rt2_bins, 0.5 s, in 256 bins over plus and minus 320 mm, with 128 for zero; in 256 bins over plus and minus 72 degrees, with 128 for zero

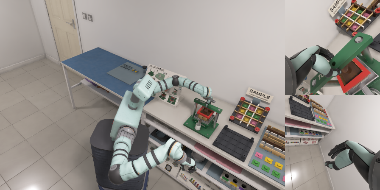R 459 -400 312, -1 0 -100, 100 8 -1, 17, tips 13 24 105, 20 54 105, 5 54 105. L 640 289 215, 1 -1 -100, -49 -87 0, 32, tips 13 -16 105, 19 -60 105, 4 -61 105. Base. Camera 312 -1020 1240, -13 78 -61, 98 18 3

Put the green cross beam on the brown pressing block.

0 128 128 128 128 128 128 199 128 128 128 128 128 128 128 128 128 128 128 122 128 128 128 199 128 128 128 128 128 128 128 128 128 128 128 128
